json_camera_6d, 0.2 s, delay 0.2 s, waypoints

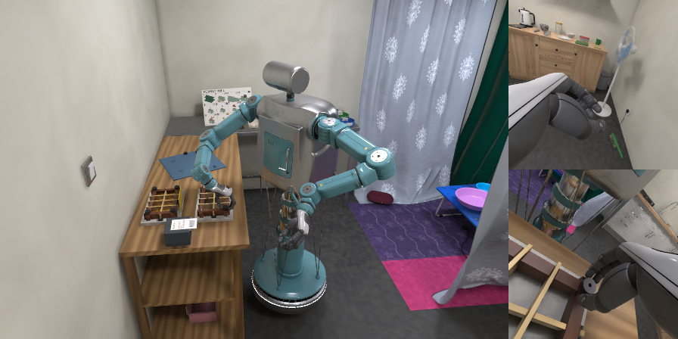R -143 183 1704, 1 88 47, 99 4 -10, 30, tips 15 24 125, 24 69 126, 6 70 125. L 99 258 1218, -75 66 -1, -38 -43 82, 13, tips 15 -33 124, 21 -61 125, 4 -61 125. Base. Camera 1020, -1 -88 -47
{"right": {"position": [-0.143, 0.183, 1.704], "rotation": [0.106, -0.468, 0.877, 0.994, 0.038, -0.101], "gripper": 0.030, "thumb": [0.015, 0.024, 0.125], "index": [0.024, 0.069, 0.126], "middle": [0.006, 0.070, 0.125]}, "left": {"position": [0.099, 0.258, 1.218], "rotation": [-0.536, -0.616, -0.577, -0.383, -0.431, 0.817], "gripper": 0.013, "thumb": [0.015, -0.033, 0.124], "index": [0.021, -0.061, 0.125], "middle": [0.004, -0.061, 0.125]}, "base": [0.000, 0.000, 0.000]}

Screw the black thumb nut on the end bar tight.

{"right": {"position": [-0.143, 0.183, 1.704], "rotation": [0.124, -0.469, 0.875, 0.992, 0.044, -0.116], "gripper": 0.019, "thumb": [0.015, 0.028, 0.124], "index": [0.024, 0.064, 0.126], "middle": [0.006, 0.061, 0.126]}, "left": {"position": [0.100, 0.258, 1.218], "rotation": [-0.539, -0.614, -0.577, -0.381, -0.433, 0.817], "gripper": 0.013, "thumb": [0.015, -0.033, 0.124], "index": [0.021, -0.061, 0.125], "middle": [0.004, -0.060, 0.125]}, "base": [0.000, 0.000, 0.000]}
